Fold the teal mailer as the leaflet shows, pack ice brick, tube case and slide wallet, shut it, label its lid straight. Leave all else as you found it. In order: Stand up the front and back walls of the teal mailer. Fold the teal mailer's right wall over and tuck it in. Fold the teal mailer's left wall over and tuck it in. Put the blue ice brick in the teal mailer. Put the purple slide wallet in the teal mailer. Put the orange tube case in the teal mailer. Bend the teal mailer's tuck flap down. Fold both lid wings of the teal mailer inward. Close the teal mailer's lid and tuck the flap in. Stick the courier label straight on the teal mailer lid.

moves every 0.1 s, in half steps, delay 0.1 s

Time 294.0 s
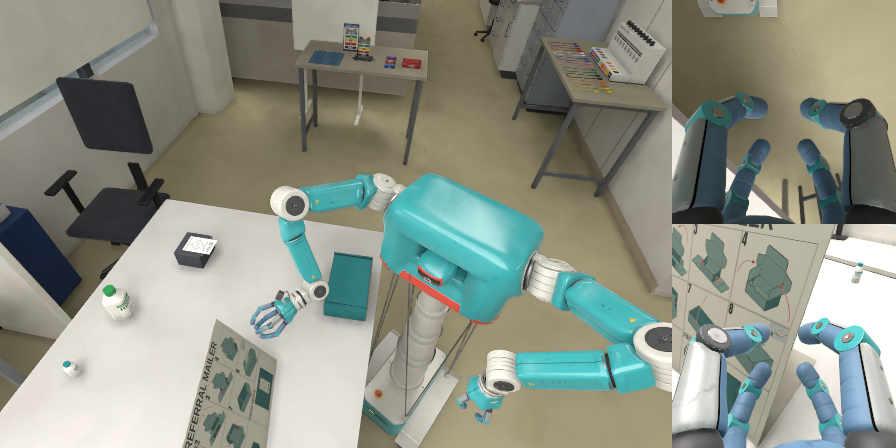C546 R445764387420523445473568568036t500476623i524500623m500525623r475500623e468687445 L593758329500600501600500508039t500526623i526500623m500474623r474500623e653664318

R473514558500512500500e471538565
R466516573499516501500e469544582 L504496504
R460516585500518503500e473550592
R454518590500520503500e480550596 L500498503
R452522590499520501500e487544595
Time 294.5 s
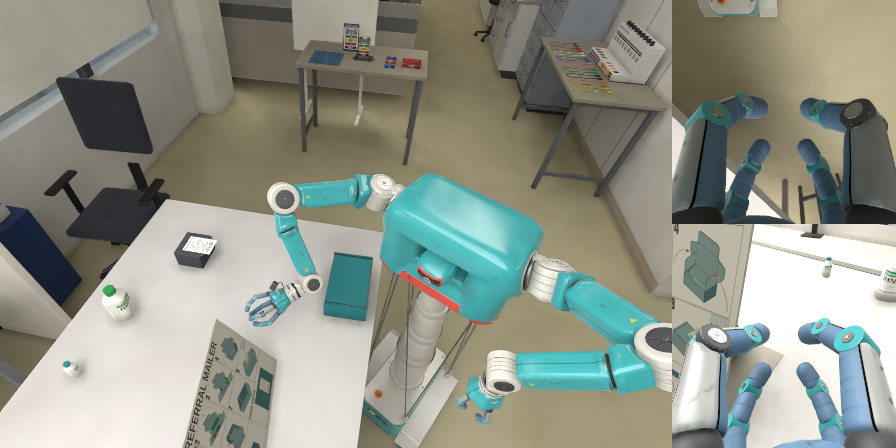C546 R436767402414522455480568571036t500476623i524500623m500525623r475500623e461696462 L593758329500600500600500508039t500526623i526500623m500474623r474500623e653663318

R453520589499520501500e495528572
R456518589500520503500
R459518589500518503500
R456518589499520501500
R453520589499520501500
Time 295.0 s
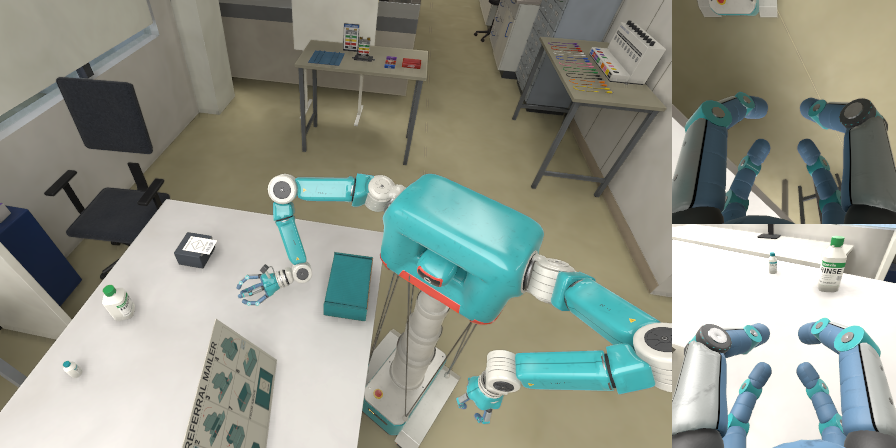C546 R424773427406521471492567573036t500476623i524500623m500525623r475500623e460703481 L593759329500600501600500508039t500526623i526500623m500474623r474500623e653664318

R454520587499520501500
R457520587500520503500e507514538
R456520586500520503500e507516538
R454520587499520501500e506512528
R454520587499520501500e506510525
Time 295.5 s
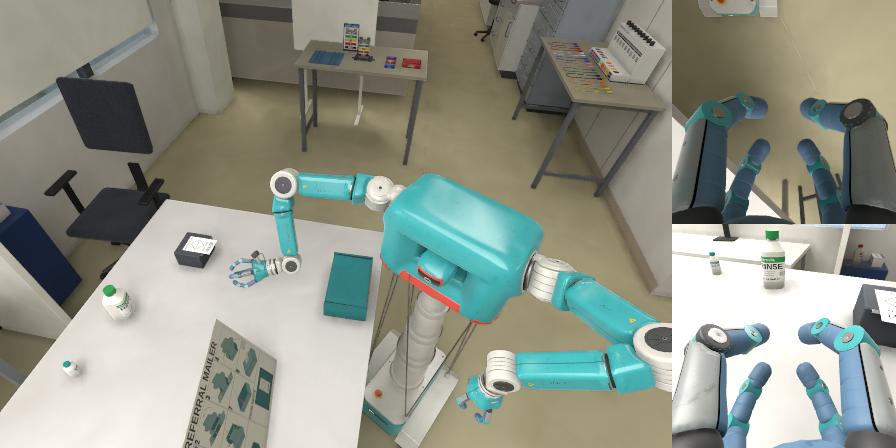C546 R411779451402519489505568573036t500476623i524500623m500525623r475500623e461706492 L593758329500600501600500508039t500526623i526500623m500474623r474500623e653664318

R454520587501520501500e506512523
R454518587501520501500e504512516
R454518587499520501500e503514508
R457520585499520501500
R461518578499518501500
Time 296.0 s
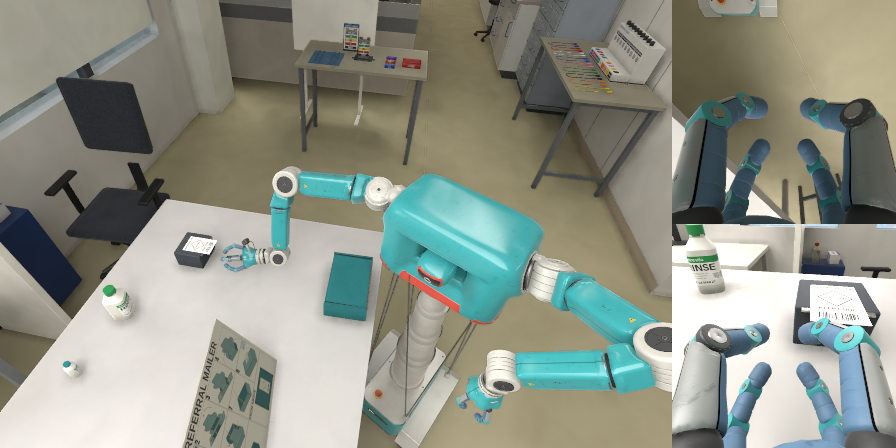C546 R398785475402517507517568571036t500476623i524500623m500525623r475500623e463709497 L593758329500600501600500508039t500526623i526500623m500474623r474500623e653664319

R469512562500514500500
R477508545500510500500
R490504524
hold
R500496500
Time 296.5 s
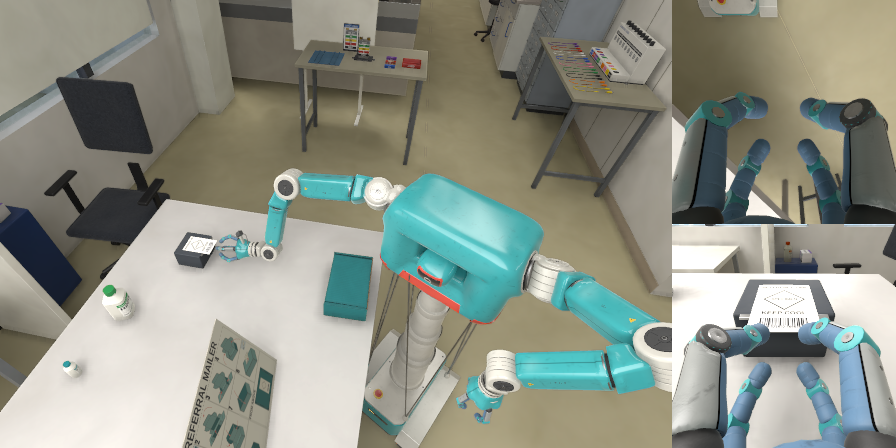C546 R391789489403517518525569568036t500476623i524500623m500525623r475500623e463713498 L593759329500600501600500508039t500526623i526500623m500474623r474500623e653664318

hold
R499496501
R492498503
R483500506
R475502506
R469502506
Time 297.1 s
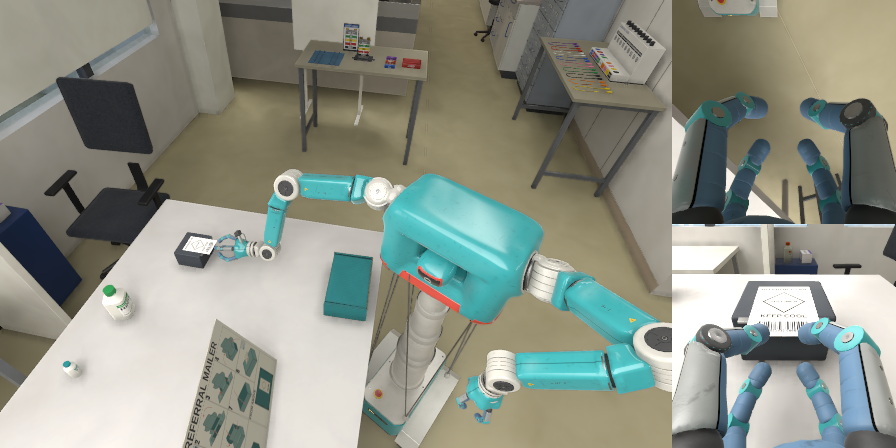C546 R389789490403517518525568569036t500476623i524500623m500525623r475500623e463713498 L593759329500600501600500508039t500526623i526500623m500474623r474500623e653664318

R470502507
R473500507
R479498504
R486496503
hold
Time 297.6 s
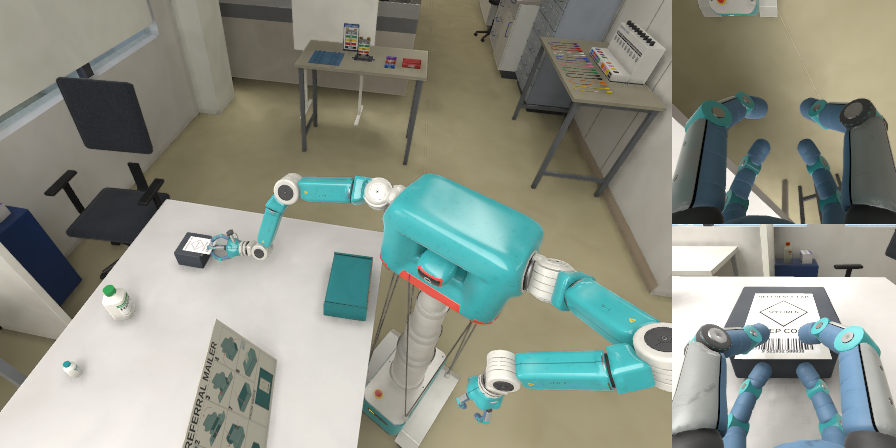C546 R381790491403517518525568569036t500476623i524500623m500525623r475500623e463716496 L593759329500600501600500508039t500526623i526500623m500474623r474500623e653664318

R499498501
hold
hold
Rt500505500i496500500m500497500r503500500
Ri495500500m500496500r504500500
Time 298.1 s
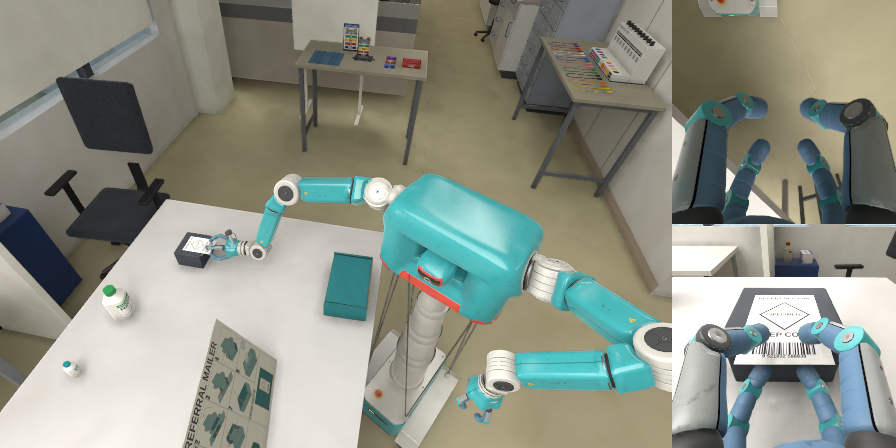C546 R380790491403517518525568569036t500476623i524500623m500525623r475500623e463717496 L593759329500600501600500508039t500526623i526500623m500474623r474500623e653664318

Rt500505500i495500500
Rt500505500i495500500m500496500r504500500
Rt500505500i495500500m500496500r504500500
Rt500505500i495500500m500496500r504500500
Rt500505500i495500500m500496500r504500500
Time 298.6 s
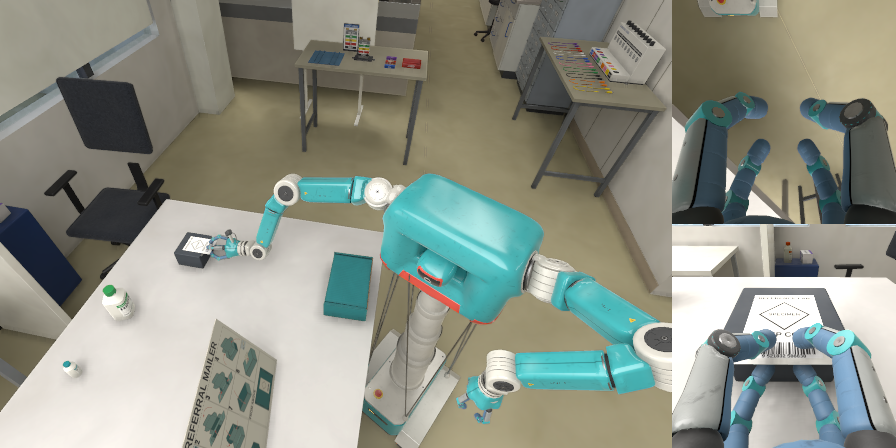C546 R380790491403517518525568569023t500483623i518500623m500520623r480500623e463717496 L593759329500600501600500508039t500526623i526500623m500474623r474500623e653664318

Rt500505500i495500500m500496500r504500500
Rt500505500i494500500m500496500r504500500
Rt500505500i494500500m500495500r505500500
Rt500505500i494500500m500495500r505500500
Rt500506499i494500499m500495500r505500500
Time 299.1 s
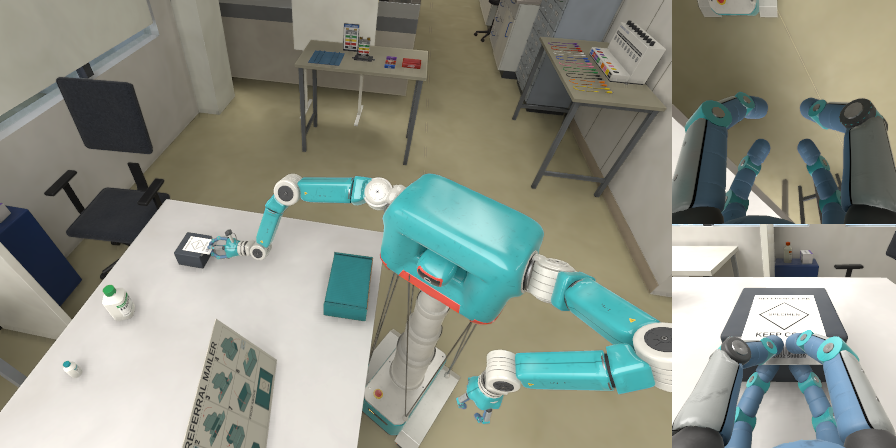C546 R380790491403517518525568569010t500491623i511500624m500514623r486500623e463717496 L593759329500600501600500508039t500526623i526500623m500474623r474500623e653664318

Rt500504499i493500499m500495500r505500500
Rt500500499m500495500r505500500
Ri497500499m500494500r504500500
Rt500508496i489500493m500491495r509500495
Rt500515492i480500486m500483488r517500488
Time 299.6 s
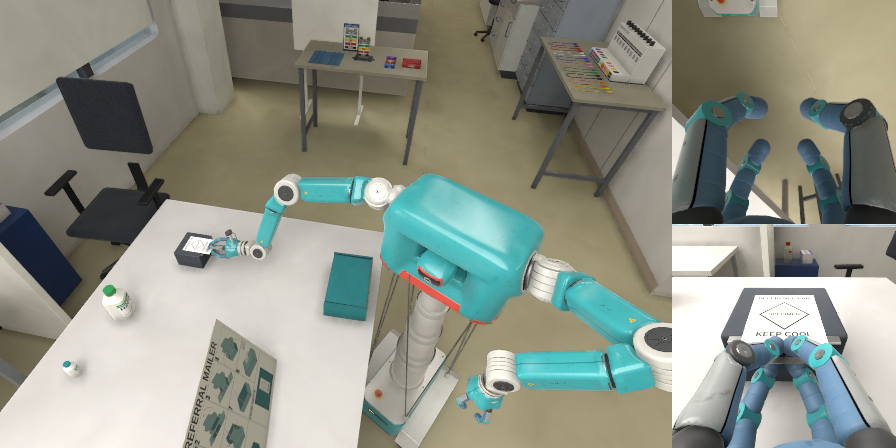C546 R380790491403517518525568569004t500492624i507500625m500509624r491500624e463717496 L593759329500600501600500508039t500526623i526500623m500474623r474500623e653664318

Rt500520488i473500480m500477482r523500482
R501498501t500513492i481500487m500485490r515500490
hold
Rt500514491i479500486m500484489r516500489
Rt500513493i481500488m500486491r514500491
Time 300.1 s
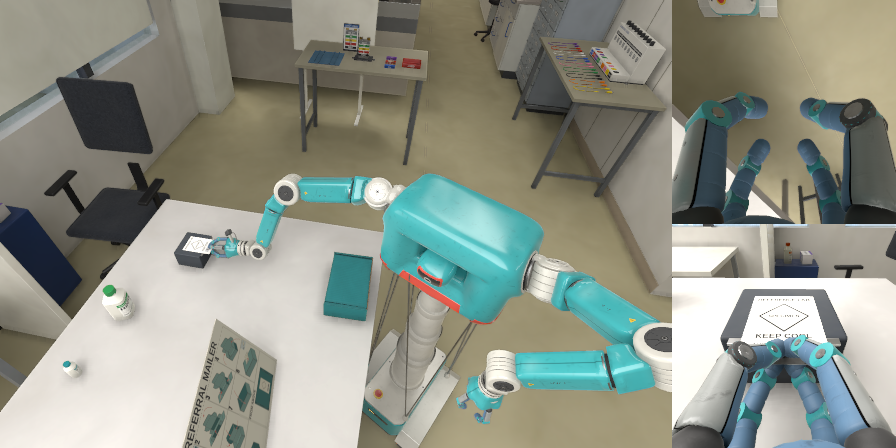C546 R380790492403516518525568569000t500494623i506500624m500507622r493500622e463717496 L593759329500600501600500508039t500526623i526500623m500474623r474500623e653664318

Rt500515491i479500486m500484489r517500489
Rt500516490i477500484m500481487r519500487
Rt500518488i475500481m500479485r521500485
hold
hold
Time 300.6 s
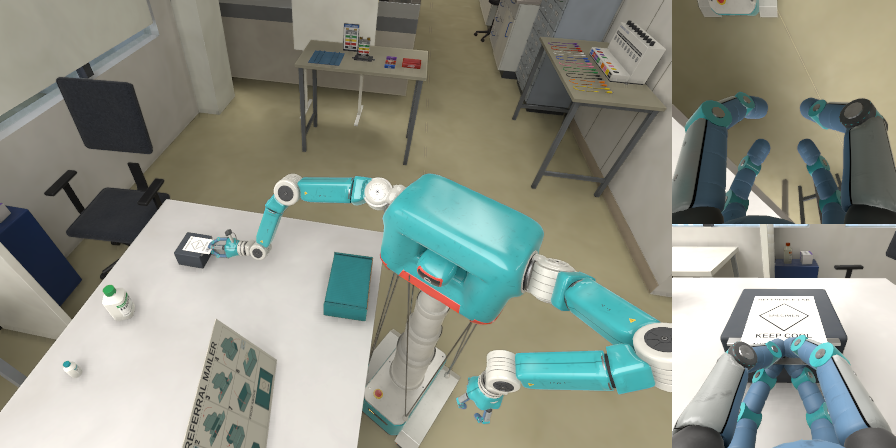C546 R380790492403516518525568569000t500494623i506500624m500507622r493500622e463717496 L593759329500600501600500508039t500526623i526500623m500474623r474500623e653664318

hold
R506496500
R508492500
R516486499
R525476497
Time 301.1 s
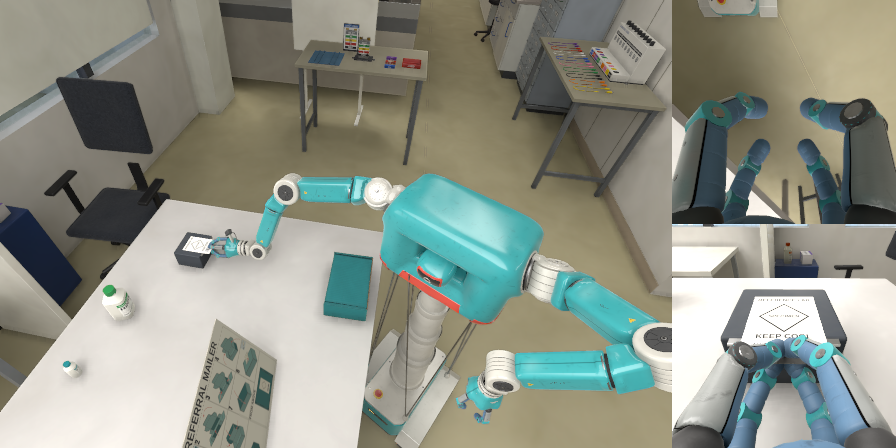C546 R380789492403517518525568569000t500494623i506500623m500507622r493500622e463716496 L593759329500600501600500508039t500526623i526500623m500474623r474500623e653664318

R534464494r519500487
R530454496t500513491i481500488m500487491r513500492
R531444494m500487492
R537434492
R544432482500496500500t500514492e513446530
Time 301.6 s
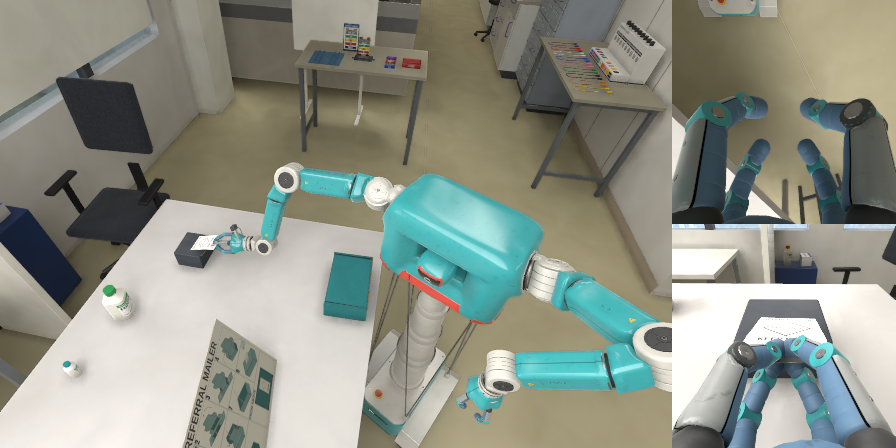C546 R388780490403517518525568569000t500494623i506500623m500507622r493500622e464706502 L593759329500600501600500508039t500526623i526500623m500474623r474500623e653664318

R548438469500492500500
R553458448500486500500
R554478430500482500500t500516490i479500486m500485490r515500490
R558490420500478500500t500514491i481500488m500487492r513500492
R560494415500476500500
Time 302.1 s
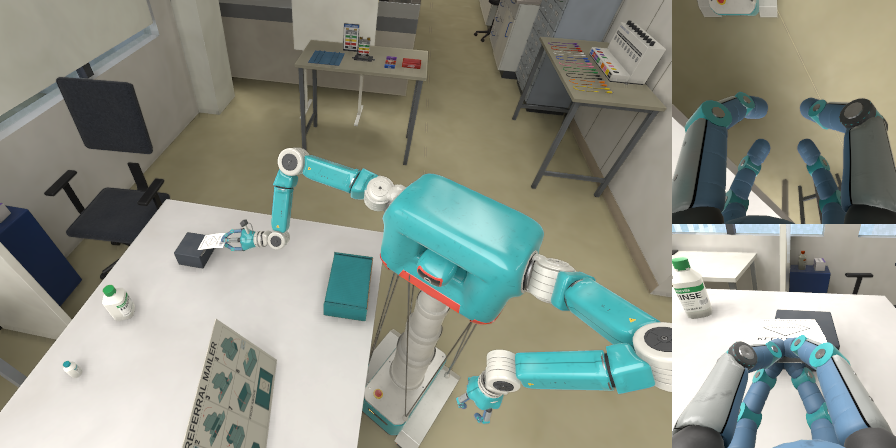C546 R400768481402517511520568570000t500494623i506500624m500507622r493500622e467696508 L593759329500600501600500508039t500526623i526500623m500474623r474500623e653664318

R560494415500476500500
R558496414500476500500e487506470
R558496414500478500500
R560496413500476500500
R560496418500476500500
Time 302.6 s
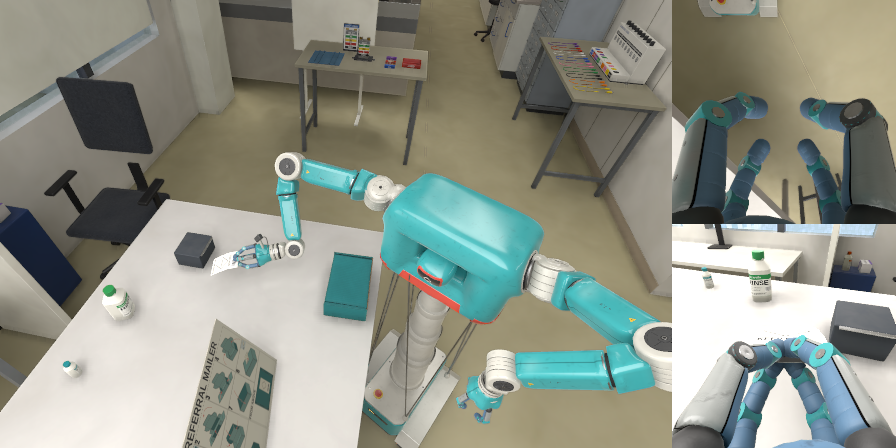C546 R417767455402517488503568573000t500494623i506500624m500507622r493500622e464697502 L593758329500600501600500508039t500526623i526500623m500474623r474500623e652663318

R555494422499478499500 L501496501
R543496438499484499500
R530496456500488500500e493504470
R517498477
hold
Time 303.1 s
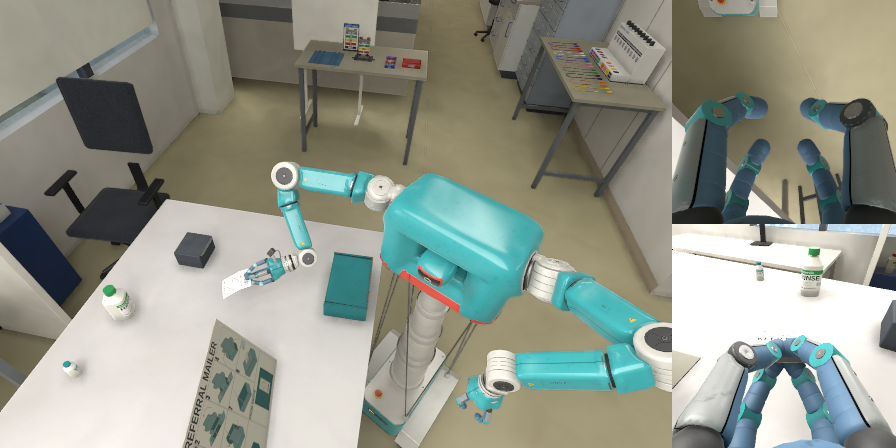C546 R430766436406518471491569572000t500494623i506500624m500507622r493500622e462700494 L593758329500600501600500508039t500526623i526500623m500474623r474500623e653664318

hold
hold
Rt500515490m500488493r512499493
hold
B502500495
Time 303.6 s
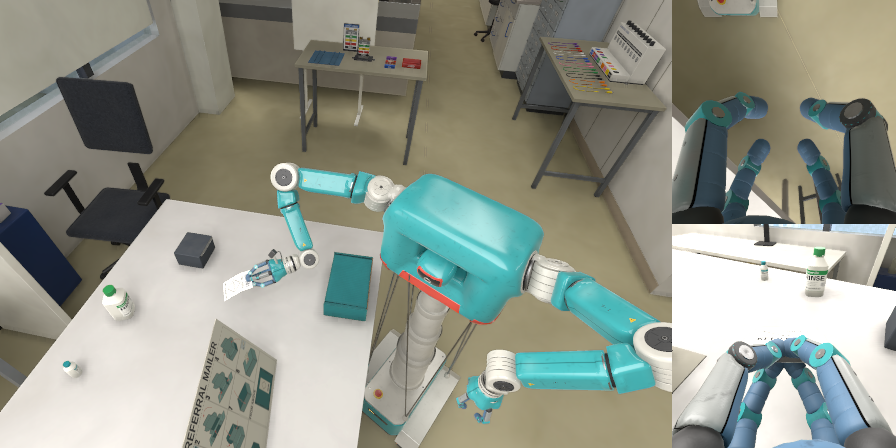C546 R430766435406518471491569572000t500494623i506500624m500507622r493500622e462700493 L593758329500600501600500508039t500526623i526500623m500474623r474500623e653664319

L501498501 B507500482
R500498503 B514500463
L497498500 B519499448
R496500501 B521498440
B520497444
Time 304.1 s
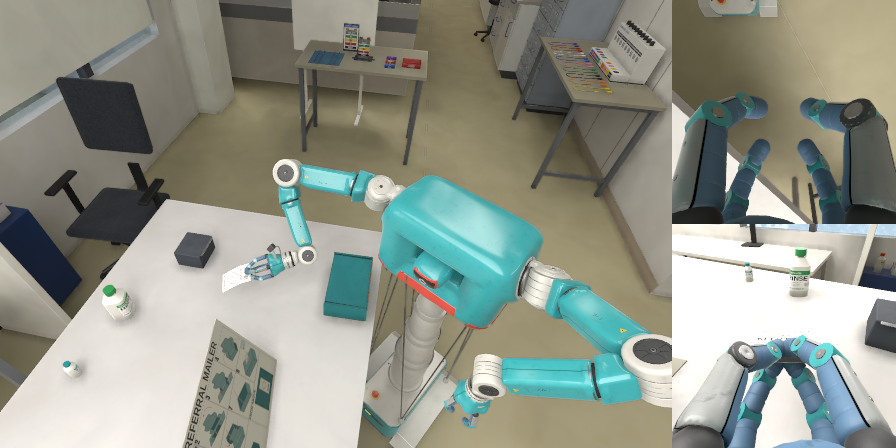C546 R427766445404518478496569573000t500494623i506500624m500507622r493500622e463700500 L581758326500600501600500500039t500526623i526500623m500474623r474500623e640664310

L501498501 B515496462
B507494487
R504496496 L506498500 B500493496
B496492489
B492493475
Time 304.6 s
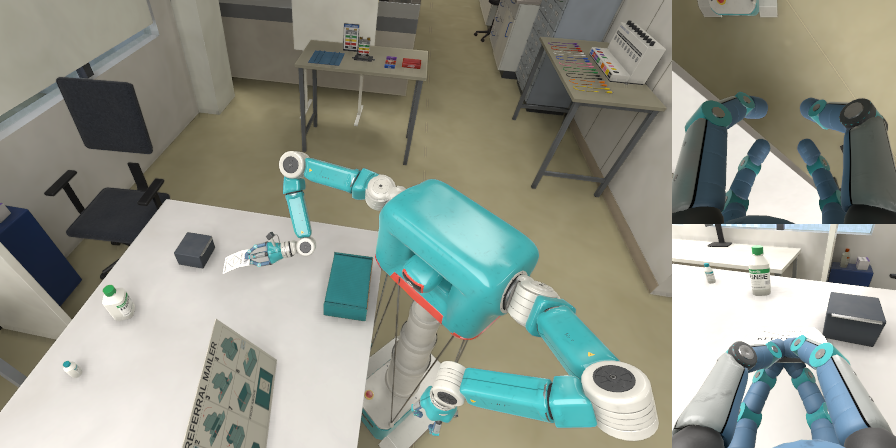C546 R426767459402518490505569573000t500495623i506500624m500507622r493500622e469700510 L564759323500600501599500488039t500526623i526500623m500474623r474500623e621664301

R500498503 L499498501 B488493458
R501496507 B484493442
L501496504 B482492429
R504496504 B479492415
Rt500516489r512499493 B477491404
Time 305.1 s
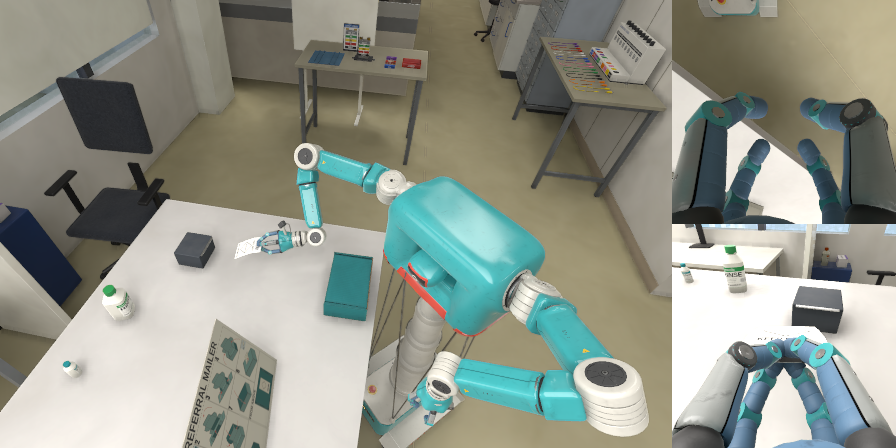C546 R436766478402518499512569572000t500495623i506500624m500507622r493500622e483700524 L561758329500600501598500479039t500526623i526500623m500474623r474500623e615664302

R499500501 L499498501 B475491397
R501498501 B473490393
B472488392
R501496501 L500498500500502500500 B472486392
B472485392
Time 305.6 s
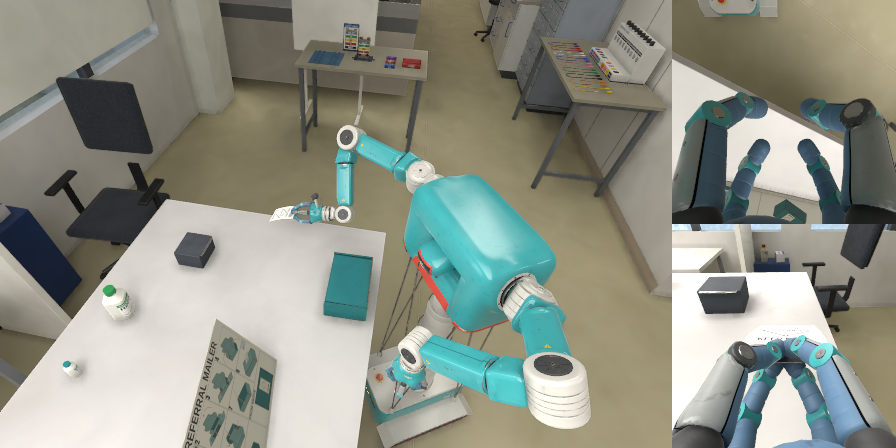C546 R462766518404518522528569567000t500495623i506500624m500507622r493500622e523700554 L548758344500600501590500456039t500526623i526500623m500474623r474500623e592664305

B472484393
R501498499 B474482398
B476480405
B477478411
B479477418
